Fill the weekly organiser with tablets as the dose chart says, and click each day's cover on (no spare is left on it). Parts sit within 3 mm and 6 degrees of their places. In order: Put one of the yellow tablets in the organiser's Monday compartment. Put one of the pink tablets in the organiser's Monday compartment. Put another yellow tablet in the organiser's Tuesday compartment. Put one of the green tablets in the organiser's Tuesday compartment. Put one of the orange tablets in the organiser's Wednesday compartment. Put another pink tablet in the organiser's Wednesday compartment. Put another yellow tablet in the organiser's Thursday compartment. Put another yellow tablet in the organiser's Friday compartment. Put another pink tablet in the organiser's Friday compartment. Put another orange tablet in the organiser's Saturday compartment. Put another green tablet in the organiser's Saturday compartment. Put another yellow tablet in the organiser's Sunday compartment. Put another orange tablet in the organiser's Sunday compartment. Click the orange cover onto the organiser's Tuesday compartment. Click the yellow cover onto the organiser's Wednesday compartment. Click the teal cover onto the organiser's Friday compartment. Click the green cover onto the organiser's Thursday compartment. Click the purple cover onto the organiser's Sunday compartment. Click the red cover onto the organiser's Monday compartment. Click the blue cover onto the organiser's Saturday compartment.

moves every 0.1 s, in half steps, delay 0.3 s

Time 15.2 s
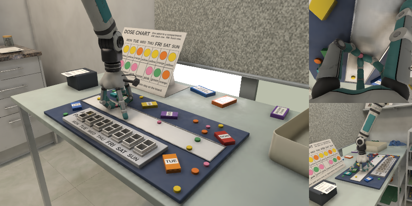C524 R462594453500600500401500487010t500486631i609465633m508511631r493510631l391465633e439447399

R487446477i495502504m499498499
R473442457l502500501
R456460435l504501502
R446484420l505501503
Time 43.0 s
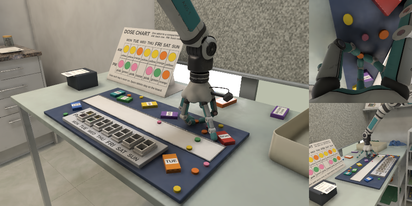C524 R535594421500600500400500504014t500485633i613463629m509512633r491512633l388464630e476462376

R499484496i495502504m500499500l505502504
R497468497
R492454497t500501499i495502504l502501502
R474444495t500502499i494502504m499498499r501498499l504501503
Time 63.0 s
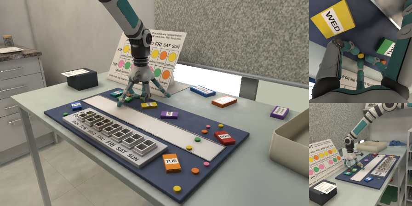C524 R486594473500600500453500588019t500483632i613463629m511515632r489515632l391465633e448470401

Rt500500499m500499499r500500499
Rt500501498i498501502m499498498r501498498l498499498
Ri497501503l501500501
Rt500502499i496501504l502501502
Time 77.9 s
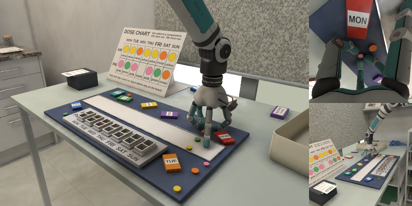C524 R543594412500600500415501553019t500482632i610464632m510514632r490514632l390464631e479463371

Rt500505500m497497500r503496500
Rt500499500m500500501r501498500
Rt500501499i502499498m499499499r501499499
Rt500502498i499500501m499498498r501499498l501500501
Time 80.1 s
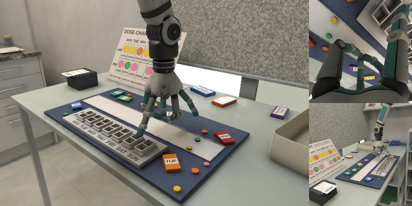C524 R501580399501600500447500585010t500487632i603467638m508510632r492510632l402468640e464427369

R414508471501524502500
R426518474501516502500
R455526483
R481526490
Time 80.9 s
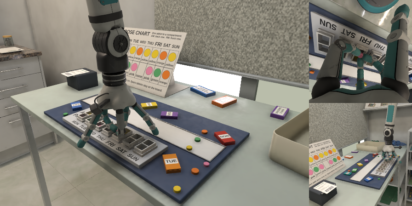C524 R475586391500600500470500595010t500487632i603467638m508510632r492510632l402468640e457424373

hold
R499500498t500501499m499499499r501499499
Rt500500499i501500500m500499500r500499500
R499500496t500499500m500501500r500501500
Rt500499500m501501500r499501500
Rt500499500i500499500r499502500
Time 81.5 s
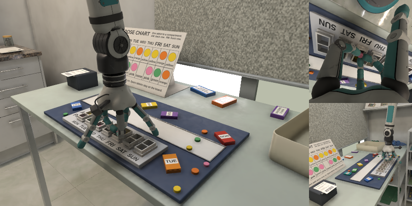C524 R475586391500600500469500595010t500486632i603467638m508510632r492510632l402468640e457425373

R499498498t500499500m501502500
R499496498t500495500m503504500r497504500l499500499
R502492499t500492500i504499497m505507500r495507500l492497495
R511480500t500489500i506499495m506509500r493509500l489496492
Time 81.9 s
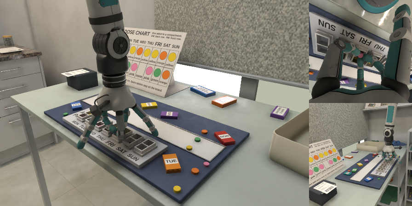C524 R475586391500600500469500595013t500485632i604466637m509511632r491512632l402468640e457425373

R524472502t500491500i508498493m506509500r494508500l489496492
R550476507500504500500i504499496
R576486514500508500500i504499497m502503501
R592494517500510500500i504499497l496499496
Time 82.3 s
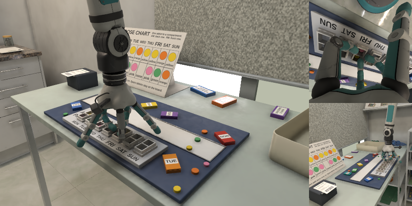C524 R476583391500600500469500595031t500475632i607465635m514519632r486519632l393465635e457422371

R596496517500512500500
R597496519500514500500i504499496l496499496
R597498519500514500500i503499497l498499498
R597498519499514498500
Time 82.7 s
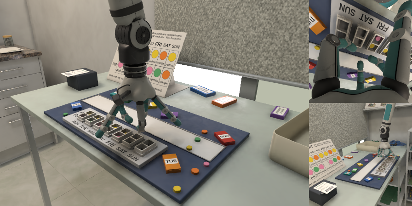C524 R493581395500600500475500597040t500472632i609465633m517523633r483522632l391464633e463426368

R599498518499514498500
R597498519502514499500l496499496
R594502518502514499500
R585514515499510498500
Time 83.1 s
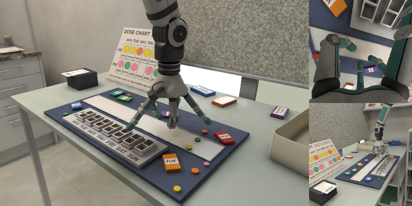C524 R515581399500600499486501599041t500471632i612464629m517523633r483523632l391464633e470434367

R571526512499506498500l498499498
R541530508
R516528503
R501518497l496499496
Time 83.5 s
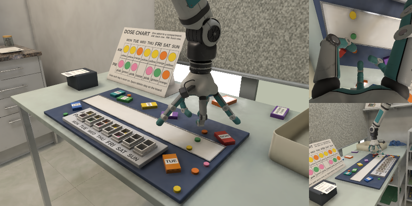C524 R535583403499600499495501600041t500471632i613464629m517523633r483523632l391464633e477447367

hold
hold
hold
hold
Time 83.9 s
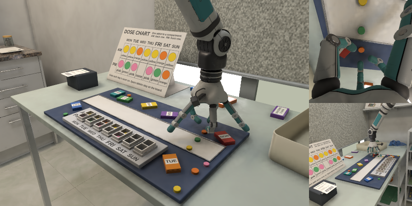C524 R539588404500600499495501600041t500471632i613464629m517523633r483523632l391464633e479452367

R497514499t500504500m498497500r502498501
R495530498t500505500m497496500r503497501
R494530496t500505500m497496500r503496500
R497518497502500499500t500504500m497496500r503495500
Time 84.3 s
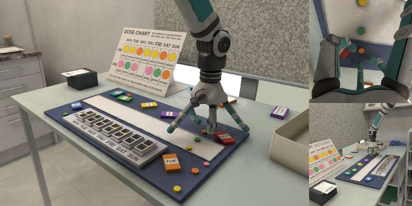C524 R539590404500600500495500600039t500472632i613464629m516522633r484522632l391464633e479453367

R497508497t500504500m497496500r503495500
R497504497t500503501m497496500r503496500
Rt500503501m497496500r503496500
Rt500504500m497496500r503496500
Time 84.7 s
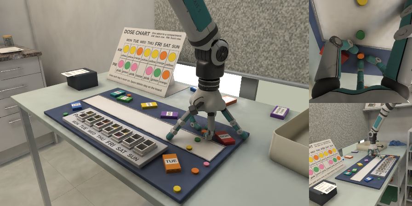C524 R538594404500600500495500600027t500479632i613464629m513517633r487517633l391464633e480456368

Rt500504500m497496500r503496500
Rt500504501m498496501r503497501
Rt500499500m500500501r500501500
Rt500501499i498500502m499499499r501499499l498499498
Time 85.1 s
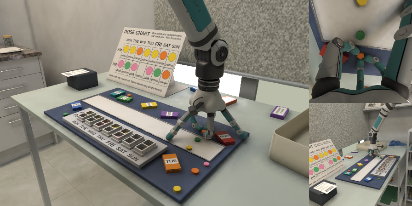C524 R538594404500600500495500600016t500483632i613464629m509513632r491512632l391464633e480456368

Rt500501498i494502505m499499498r501499498l501500500
Rt500503499l502501502
Rt500502499i494502505l503501502
R499500498i494502505l503501503
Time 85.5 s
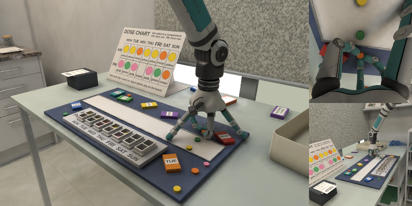C524 R538594404500600500495500600015t500484632i611464631m509512632r491512632l391464633e480456368

R499496498
R499490498i494502505l506502504
R499482498i494502505l504501503
R497468497i494502505l504501503
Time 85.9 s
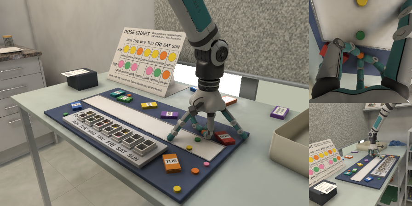C524 R538594404500600500495500600014t500484632i609465633m509512632r491512632l392465634e480456368

R492456495l505501503
R472444489500496500500i498500501l504501503
R446444482500494500500i502499498
R422462474500490500500i502499498l502501501
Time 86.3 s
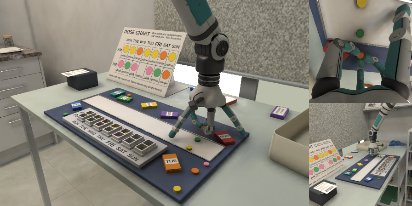C524 R538588404500600500495500600014t500484632i602467638m509512632r491512632l398467638e478450367

R404486468500484500500i499500500l501500500
R400498467498482501500i497501502
R399498465499482503500i496501503l501501500
R399498465501482502500
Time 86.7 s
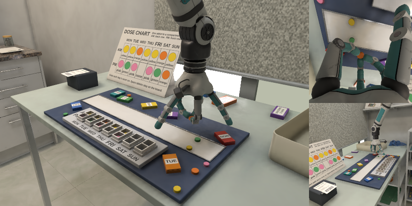C524 R522580398501600500487500599014t500484632i602467638m509512632r491512632l402468640e471434365

R400500467500484500500
R407508469500486500500
R418516471501490502500i501500499
R450524481
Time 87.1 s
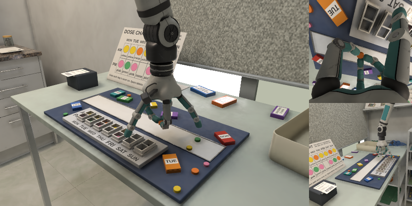C524 R500580391501600500474500597014t500484632i599468640m509512632r491512632l403469640e464425365

R479528491
R494518496i499501501
R497504497
hold
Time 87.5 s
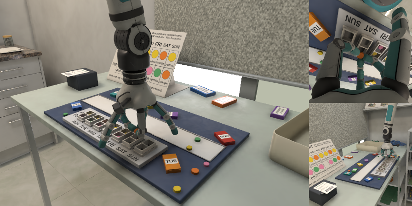C524 R488585388500600500470500595014t500484632i600468640m509512632r491512632l403469640e463426368

hold
Ri500499499
hold
R501500497
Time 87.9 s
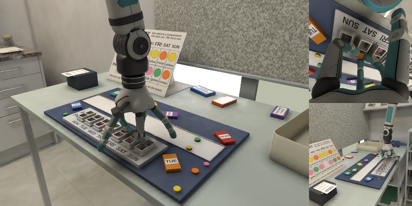C524 R487586388500600500470500595014t500484632i598468641m509512632r491512632l403469640e463426368

Ri499500500
Ri499500501
Rt500501500m500499500r500499500
R499500498t500499500i501500500m500501500r500501500
hold
Rt500499500m501501500r499501500
Rt500499500m501501500r499501500
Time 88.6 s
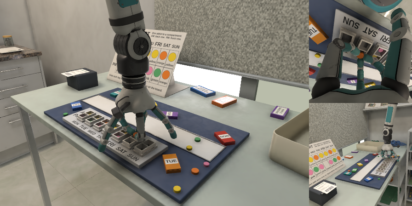C524 R487586388500600500470500595015t500484632i598468641m509512632r491512632l403469640e463426368

Rt500497500m502503500r498503500
R499496498t500493500i504499497m504506500r496506500l495498497
R501490497500498500500t500490500i509497493m506508500r494509500l490496493
R510480498i511497492m506507501l488496492
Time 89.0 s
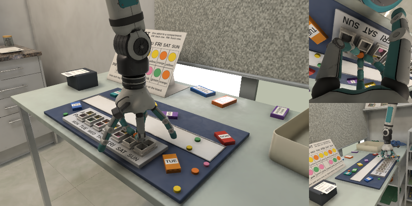C524 R487586388500600500470500595018t500482632i598468640m510514632r490513632l403469640e463426368

R524472502500498500500i509497493r496505501l490497493
R546476504500486500500i506498495l494498495
R567486507500474500500i504499497
R575494506500468500500
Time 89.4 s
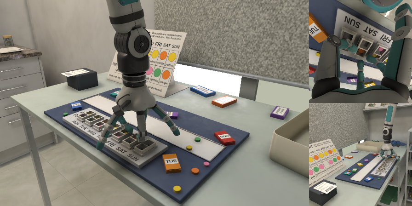C524 R489583388500600500469500595037t500473632i608465634m515521632r485521632l392465633e463424366

R575498506500466500500m500501500l497499497
R573498507500464500500
R571498507499464498500i501499499
R571498507499466498500
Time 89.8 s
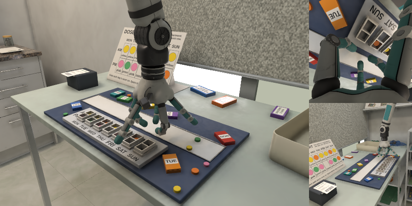C524 R504581390500600500451500587040t500472632i612464630m517522633r483523633l390464632e467427364

R571500507500466500500
R570510505500472500500i501500499
R564522506501480497500
R540530504501488497500
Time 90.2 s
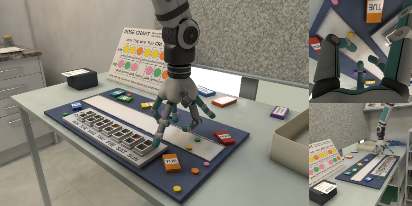C524 R520581392500600500429500570041t500472632i612463630m517523633r483523633l389464631e473434362

R515530501
R502518499
Ri502499498
hold
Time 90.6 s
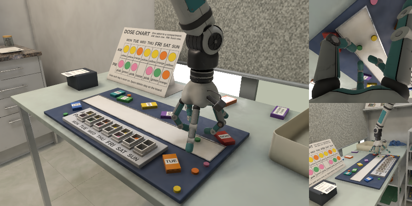C524 R531586393500600500420500560041t500472632i611464631m517523633r483523633l389464631e478443363

hold
hold
R497516499t500503501m498497500r502497500l499500498
R497532499t500505501m497496500r503496500
